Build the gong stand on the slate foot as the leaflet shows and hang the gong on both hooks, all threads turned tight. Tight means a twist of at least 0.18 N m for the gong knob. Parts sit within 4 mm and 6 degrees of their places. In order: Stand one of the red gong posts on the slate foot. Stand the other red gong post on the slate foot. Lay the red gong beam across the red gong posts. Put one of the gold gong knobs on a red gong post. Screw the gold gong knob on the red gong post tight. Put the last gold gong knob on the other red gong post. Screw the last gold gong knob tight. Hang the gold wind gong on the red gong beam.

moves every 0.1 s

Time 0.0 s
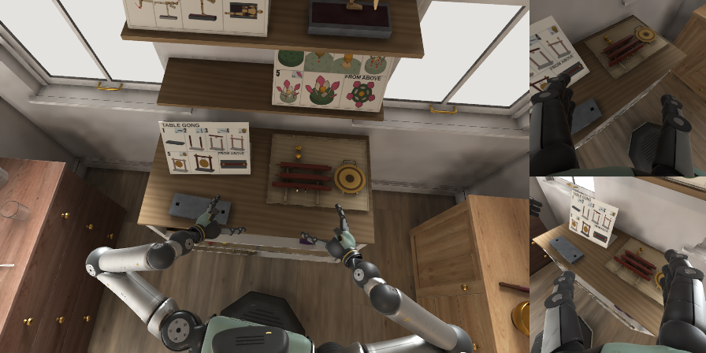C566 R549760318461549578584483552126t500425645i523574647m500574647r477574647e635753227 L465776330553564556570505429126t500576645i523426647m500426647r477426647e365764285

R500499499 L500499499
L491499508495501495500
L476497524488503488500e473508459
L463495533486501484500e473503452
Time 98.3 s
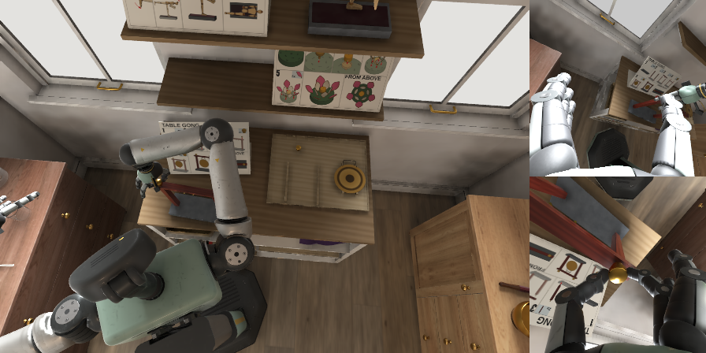C566 R391792369498600501411498455021t500480644i523578645m500519646r477578645e465699369 L294743333521557580591458506126t500576645i523426647m500426647r477426647e291732208

R501500500500553501500e497497498
R501500499500554501500e496497498
R502500499500555500500e495499498
R502500500499554500500
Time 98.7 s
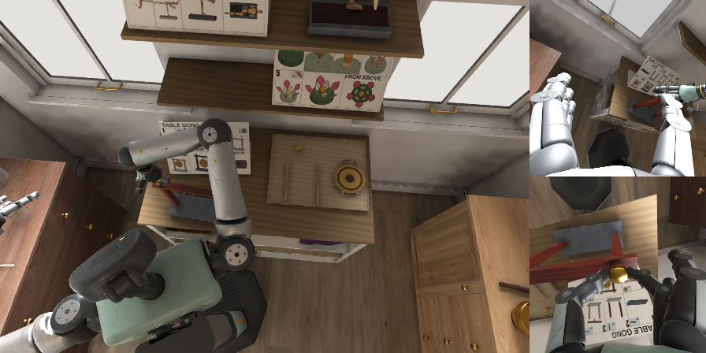C566 R391792369499600503406498534021t500480644i523578645m500519646r477578645e463697368 L294743333521557580591458506126t500576645i523426647m500426647r477426647e291732208

R501500500499555501500e496508503
R502500500500550501500e495498498
R502500500500531500500
R502500499500512500500e496497498
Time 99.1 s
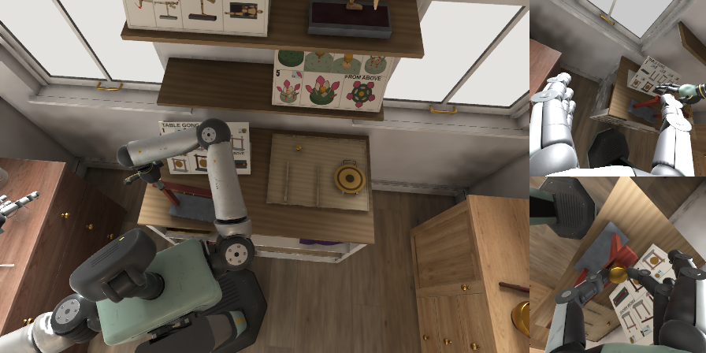C566 R391792369500600503441498580021t500480644i523578645m500519646r477578645e463698368 L294743334521557580591458506126t500576645i523426647m500426647r477426647e291732208

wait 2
Rt500521491m500467483
Rt500507498m500488496
Rt500499500m500500501
Rm500501500
Rt500499500
hold
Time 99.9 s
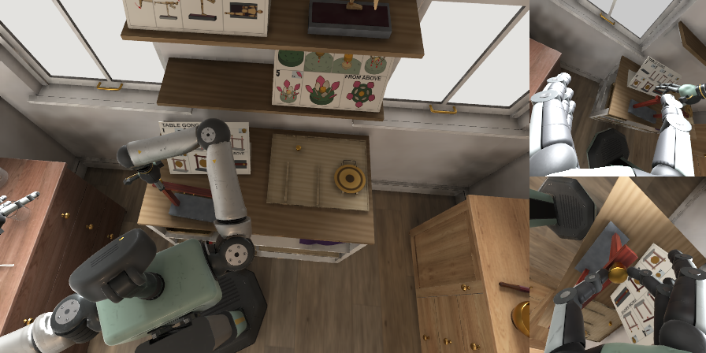C566 R391792369500600503441498581026t500477644i523578645m500521646r477578645e463697367 L294743334521557580591458506126t500576645i523426647m500426647r477426647e291732208

Rt500497500i500502499m500502500r500502499
hold
Rm500502500
hold
R501499500500496500500t500499500i500507497m500502500r500507497
R502498499499478500500t500497500i500515492m500503500r500514492
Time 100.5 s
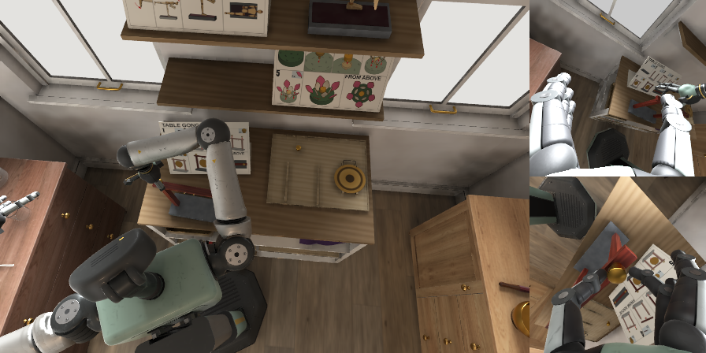C566 R391792369500600503436498577032t500475644i523583642m500524646r477583643e462697367 L294743334521557580591458506126t500576645i523426647m500426647r477426647e291732208

R502496499498458500500t500497501i500514492m500503500r500516490
R502497499498449499500i500513491r500513491e497489493
R502498499500446499500i500510492r500510493
R501499499500447500500t500499500i500508494r500507495
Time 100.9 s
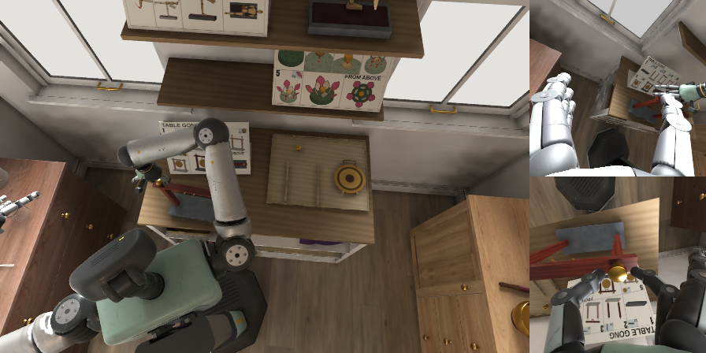C566 R391791369500600500401500511037t500472645i523599632m500527647r477600632e462693365 L294743334521557580591458506126t500576645i523426647m500426647r477426647e291732208

R501499499500448500500i500505496e496490492
R502499500500447500500
R502499500501447500500r500501499
R501499500501447500500i500503498e495488491
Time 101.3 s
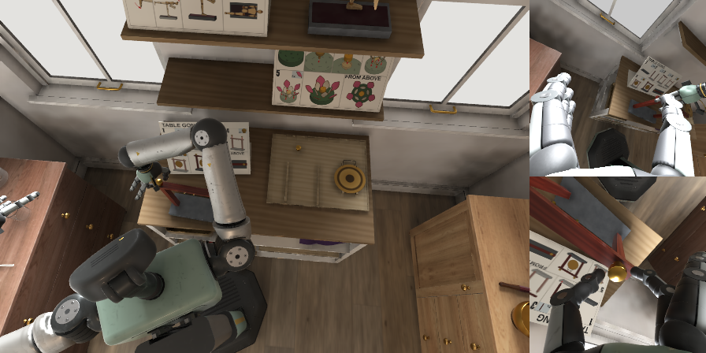C566 R391791369500600501423501437037t500472645i523600632m500527647r477601631e461689362 L294743334521557580591458506126t500576645i523426647m500426647r477426647e291732208

R502500499500447500500
R502499499500448500500i500503497r500502498e495489490
R501500499500447500500i500501499
R501499499500447500500
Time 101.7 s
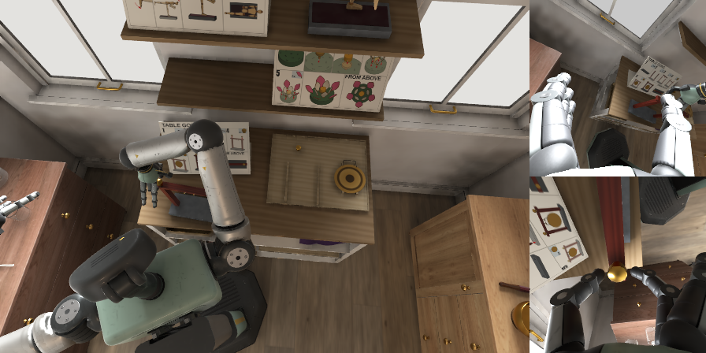C566 R391791369500600500491500400037t500472645i523603629m500527647r477601631e459684357 L294743333521557580591458506126t500576645i523426647m500426647r477426647e291732208

R502499499500447500500e497496496
R502499500501447500500
R502500500501448500500e498501501
R501499499500447500500
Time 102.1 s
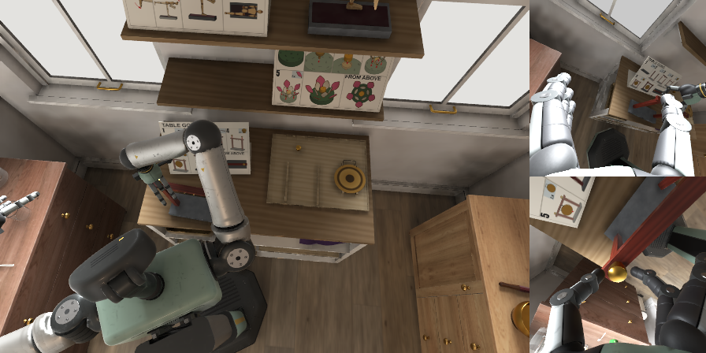C566 R392791369501600500566500425037t500472645i523603629m500527647r477601631e459682356 L294743334521557580591458506126t500576645i523426647m500426647r477426647e291732208

R501499499500447500500e499502501
R501499500501448500500
R502500500500448500500e499502501
R502499499500447500500
